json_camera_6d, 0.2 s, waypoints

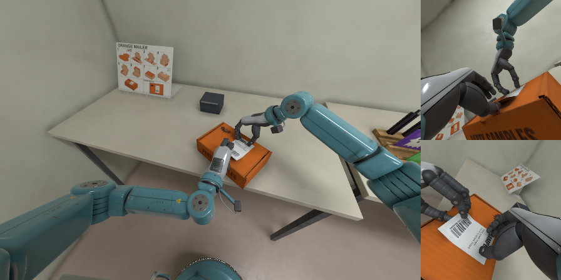R 134 0 558, -13 76 64, -70 -52 49, 35, tips 15 22 124, 21 72 125, 5 71 124. L 69 44 511, 34 -14 93, -11 98 19, 20, tips 16 -31 124, 21 -65 125, 4 -66 125. Base. Head 5 47. Camera 501, 0 -68 -73
{"right": {"position": [0.134, 0.000, 0.558], "rotation": [-0.706, 0.383, -0.596, -0.697, -0.525, 0.488], "gripper": 0.035, "thumb": [0.015, 0.022, 0.124], "index": [0.021, 0.072, 0.125], "middle": [0.005, 0.071, 0.124]}, "left": {"position": [0.069, 0.044, 0.511], "rotation": [0.935, 0.162, -0.317, -0.105, 0.977, 0.187], "gripper": 0.020, "thumb": [0.016, -0.031, 0.124], "index": [0.021, -0.065, 0.125], "middle": [0.004, -0.066, 0.125]}, "base": [0.000, 0.000, 0.000], "head": [0.086, 0.819]}

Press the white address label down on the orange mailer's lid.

{"right": {"position": [0.135, 0.009, 0.568], "rotation": [-0.707, 0.383, -0.595, -0.697, -0.523, 0.491], "gripper": 0.038, "thumb": [0.015, 0.020, 0.124], "index": [0.021, 0.074, 0.125], "middle": [0.004, 0.074, 0.125]}, "left": {"position": [0.069, 0.044, 0.514], "rotation": [0.933, 0.177, -0.314, -0.130, 0.978, 0.165], "gripper": 0.035, "thumb": [0.013, -0.016, 0.125], "index": [0.021, -0.065, 0.125], "middle": [0.004, -0.066, 0.125]}, "base": [0.000, 0.000, 0.000], "head": [0.085, 0.819]}
